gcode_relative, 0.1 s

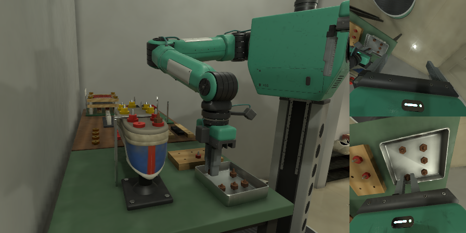R 571 1 41, 0 0 -100, 37 93 0, 15. L 474 253 295, -1 0 -100, 0 100 0, 110. Camera 1001 299 286, -68 -70 -21, -72 69 4

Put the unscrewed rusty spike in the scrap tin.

T1 G91 G1 X0.2 Y-0.3 Z-4.0 A0.0 B0.0 C0.0 S0.2
